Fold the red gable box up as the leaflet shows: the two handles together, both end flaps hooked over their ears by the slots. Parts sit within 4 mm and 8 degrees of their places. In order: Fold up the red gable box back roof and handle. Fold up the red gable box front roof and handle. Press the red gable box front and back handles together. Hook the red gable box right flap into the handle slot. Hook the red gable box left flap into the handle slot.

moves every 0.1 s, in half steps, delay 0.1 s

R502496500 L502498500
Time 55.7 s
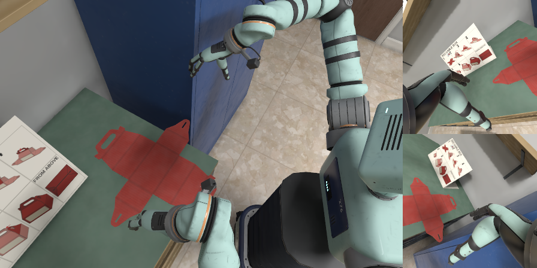C560 R513644381500600500400500509081t513490603i518589604m503590605e597613420 L485656280500600500600500491081t513510603i518411604m503410605e534641214

B500502496
R504498497 L504496497 B501506485
B501512471
B502519458
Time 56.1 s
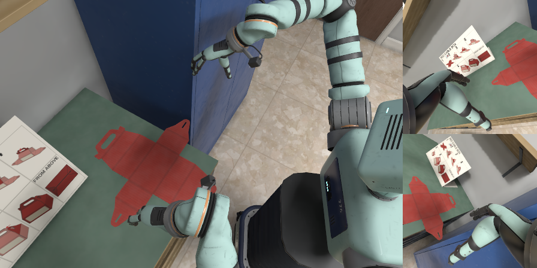C560 R515645383500600500401500512081t513490603i518589604m503590605e599613420 L484655283500600500599500488081t513510603i518411604m503410605e532641214

B503524447
L501498494 B504527438
B504529431
B505531428
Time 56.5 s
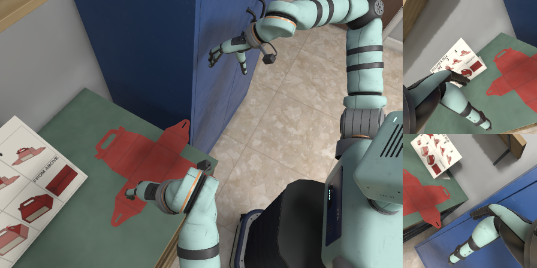C560 R528644390500600500404500529081t513490603i518589604m503590605e616612413 L480656297500600500596500471081t513510603i518411604m503410605e517641221

B505530429
B504529433
B503526440
B503522449
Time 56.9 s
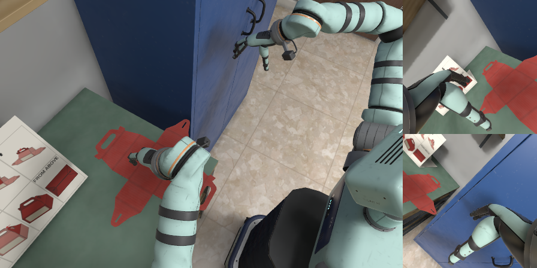C560 R545645396500600500412500548081t513490603i518589604m503590605e636613400 L479656315500600500588500452081t513510603i518411604m503410605e499641233

B502517461
B501511474
B501505488
hold
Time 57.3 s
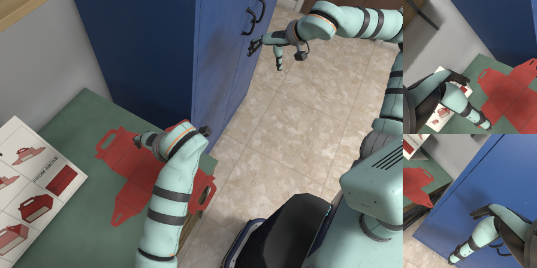C560 R554644398500600500418500557081t513490603i518589604m503590605e647613391 L479656324500600500582500443081t513510603i518411604m503410605e490641242

hold
hold
hold
hold
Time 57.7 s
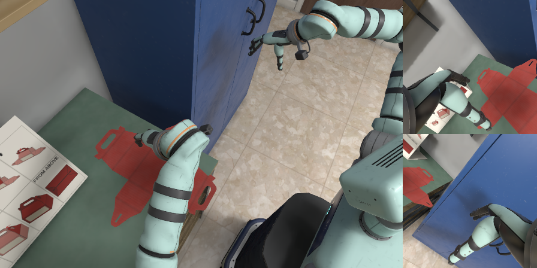C560 R554645398500600500418500557081t513490603i518589604m503590605e647613391 L480656325500600500582500443081t513510603i518411604m503410605e490641243

hold
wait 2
Lt500501500i500499500
Lt500505498i500494497m500497498
Lt498512493i500486492m500490494
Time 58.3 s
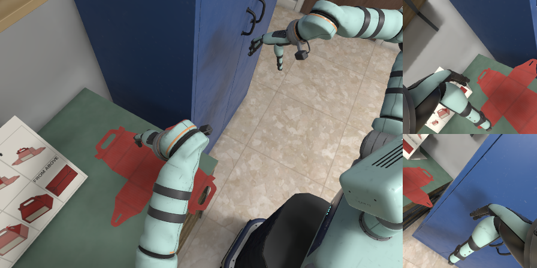C560 R554644398500600500418500557081t513490603i518589604m503590605e647613391 L480656325500600500582500443081t513511603i518411604m503410605e490641243

Lt499516490i500481488m500486492
Lt500516488i500484488m500485490
Lt500510491i500489491
Li500494493m500492493
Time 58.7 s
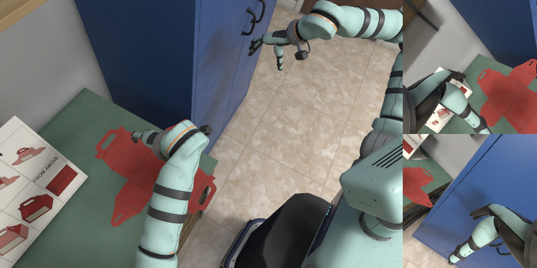C560 R554644398500600500418500557081t513490603i518589604m503590605e647613391 L480656325500600500582500443081t512528593i518394595m503396596e490641243

Li500497496
Lt501501499
hold
R497498492496502503500
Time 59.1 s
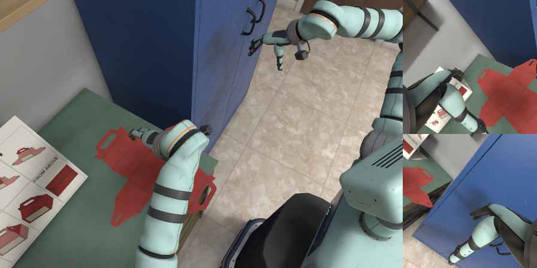C560 R554644398500600500418500557081t513490603i518589604m503590605e647613391 L480656325500600500582500443081t512531589i518390590m503390591e490641243

R491500483493502505500
R483502474485504507500
R476502464477508510500
R468502453472510513500e480492499
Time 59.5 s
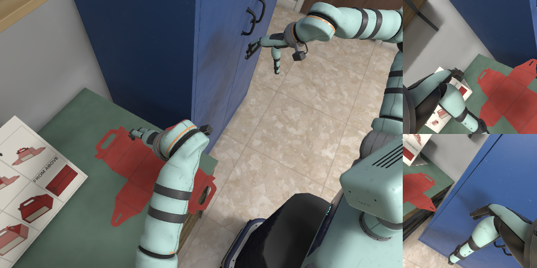C560 R551645394496600491420502559081t513490603i518589604m503590605e646613391 L480656325500600500582500443081t513531589i518390590m503390591e490641243

R462504444464514516500e478492500
R458504432454518516500e474494500
R454504423444520516500e468496501
R449500415436524515500e464500504
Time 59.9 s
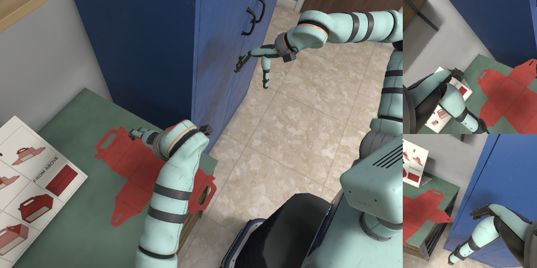C560 R541646380482591463426512567081t513490603i518589604m503590605e641611391 L480656325500600500582500443081t513531589i518390590m503390591e490641243

R448496409427530512500e460502505
R447494405416534506500e458504505
R447490404407538502500e454504506
R448484407398544495500e452508506
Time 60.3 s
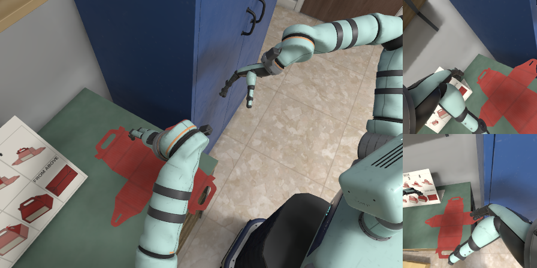C560 R528645359463556426441547566081t513490603i518589604m503590605e633611391 L480656325500600500582500443081t513531589i518390590m503390591e490641243

R449482413390546486500
R450486423384548475500
R450488435377552466500
R450494448373554459500
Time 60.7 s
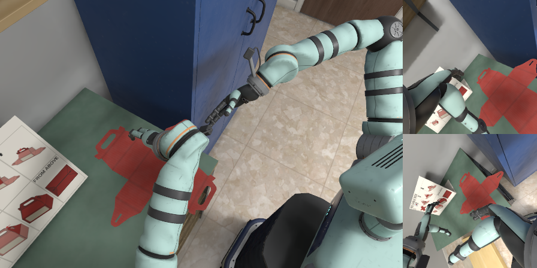C560 R515640341437496423469593521081t513490603i518589604m503590605e622612392 L480656325500600500582500443081t513531589i518390590m503390591e490641243

R453504459370554451500
R458518471367552444500
R462532478365552436500
R467544483367552431500e442550506
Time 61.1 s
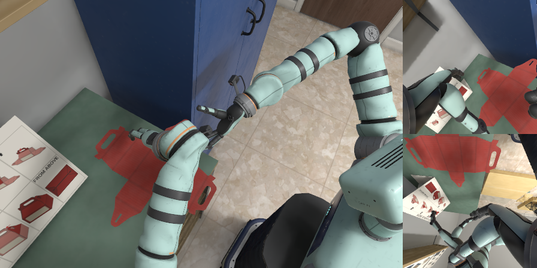C560 R504642335406474477496576435081t513490603i518589604m503590605e611618393 L480656324500600500582500443081t513531589i518390590m503390591e490641243

R473558484369554431500e448548505
R483568485371554431500e450552502
R493578483376552430500e454556502
R503580479383552433500e458558501
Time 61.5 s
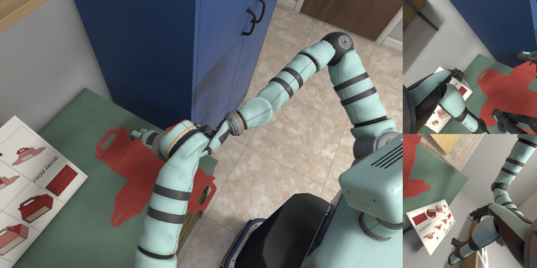C560 R498658334406528519477491403081t513490603i518589604m503590605e599628394 L480656324500600500582500443081t513531589i518390590m503390591e490641243

R510582478389554434500e461556498
R516580477396556437500e465554496
R524576474406556439500e469552495
R530570473417554443500e473552495
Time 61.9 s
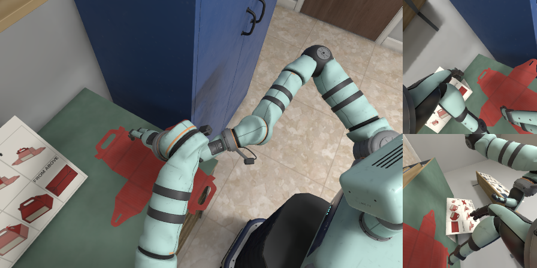C560 R501678329441580505428450453081t513490603i518589604m503590605e591640394 L480656324500600500582500443081t513531589i518390590m503390591e490640243

R532564472426554448500
R534558474437552450500
R536550476446546454500e483542493
R535542480455542461500e487542494
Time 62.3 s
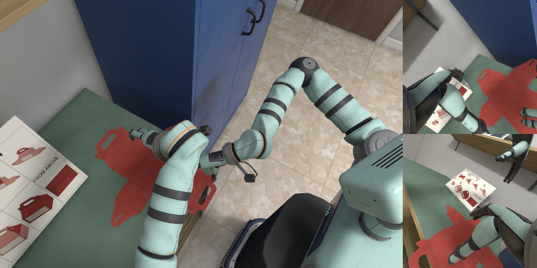C560 R509693322472592474404474511081t513490603i518589604m503590605e586650393 L480656324500600500582500443081t513531589i518390590m503390591e490640243

R532536482464538466500e489534494
R528526483471532471500e491528493
R526522485478526475500e493524493
R521516490484520480500e495518497
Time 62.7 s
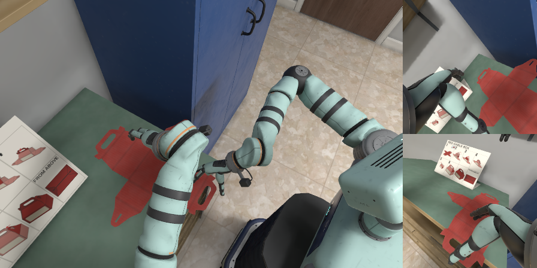C560 R515700318484589456407502538081t513490603i518589604m503590605e583658391 L480656324500600500582500443081t513531589i518390590m503390591e490640243

R515510491489514486500e495514497
R509504494493508493500
hold
hold
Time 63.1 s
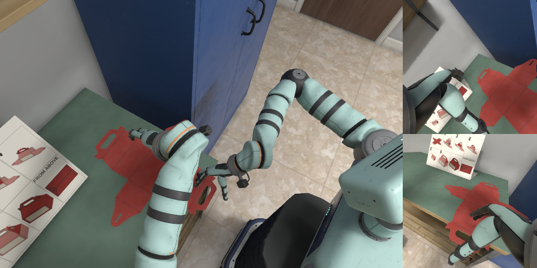C560 R518703316488585449413516547081t513490603i518589604m503590605e582661391 L480656324500600500582500443081t513531589i518390590m503390591e490641243

hold
hold
R504496499
R504494499
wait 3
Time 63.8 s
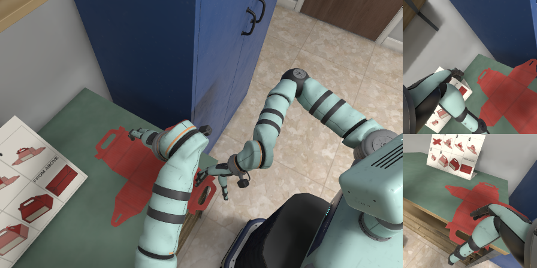C560 R518703316488585449413516547081t513490603i518589604m503590605e582661391 L480656324500600500582500443081t513531589i518390590m503390591e490641243

R504506499t500505501i500495501m500495500 L487512498510496490500t500499501
R504516499t500510501i500490501m500489500 L473526498521492480500t500496503i500503502m500502501
R502520500t500511501i500488501m500488500 L467534497525492478500t500497503i500502502
R502520500t500513500i500488500m500488500 L467534499524492476500t500495504i500503503
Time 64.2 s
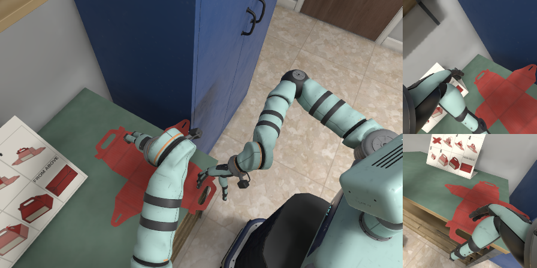C560 R519705316488585449413515547073t513496605i518581606m503583605e583662391 L476660325510599510584497446081t513529591i518392590m503390591e489645240

R504520499t500512500i500489500m500488500 L469532499522490476500t500500501i500500501m500501502
R504520499500502500500t500511500i500489500m500488500 L471534499523490478500t500498502i500504504m500503504
R504520499t500504500i500499500m500499500 L472534501525492478500i500504504m500504504
R502518498t500513498i500493499m500497499 L470534501524492476500t500498502i500506504m500505504
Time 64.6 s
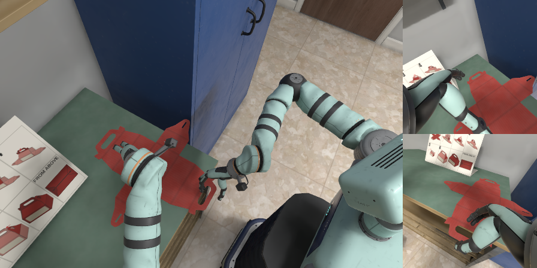C560 R519711316487585450414516548046t513510605i518568606m504568605e583666391 L469668326527592528586490450081t513527593i518394594m503393594e487655235

R502518498t500503500i500496500m500496500 L469534499524490476500m500505503
R502518500t500503500m500495500 L473532498523490478500t500498501
R504510501i500499500m500498500 L486520500514494487500t500498501
Rt501511499i500493499m500498500 L498504500i500503502
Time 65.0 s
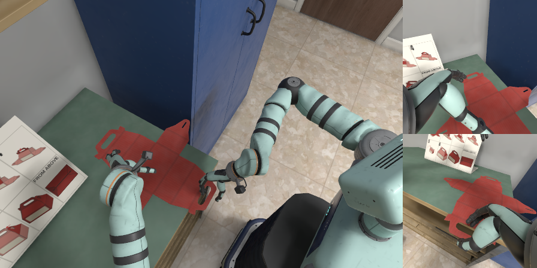C560 R518715316487585450414516548038t513515604i518564605m504566605e583670390 L463674326539581543587483454081t513525595i518399597m503398597e487665230

Rt500501500i500499500 Lt500501500i500500501
Rt500499500i500501500 Lt500499501i500501501m500501501
R502498500 Li500499499m500500501
hold
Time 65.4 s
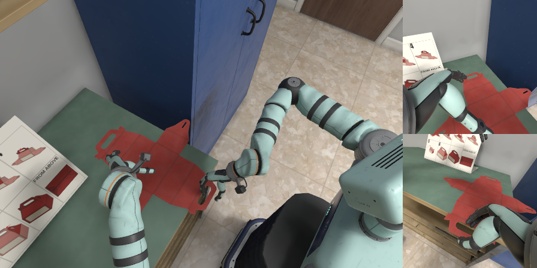C560 R519715316487585450414516548034t513517604i518563605m504564605e583670390 L463675326540580545587483454081t513523596i518400598m503399598e488666230

L504494499
hold
L504494501
hold
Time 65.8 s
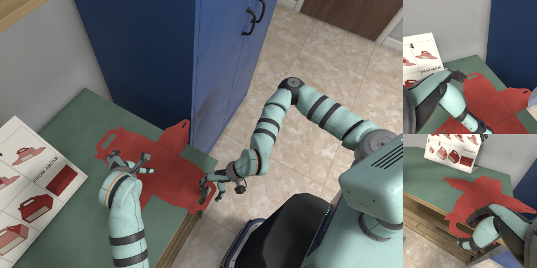C560 R519715316487585450414516548036t513516604i518564605m504564605e583670390 L463675326540580545587483454081t513522597i518399597m503398599e488666230

hold
hold
R504514499 L490512500510496490500t500499500m500502500
R504530497502498500500 L478528500521492480500t500495502i500503501m500504501
R502530498 L471536499524492476500t500497502i500503503m500503502
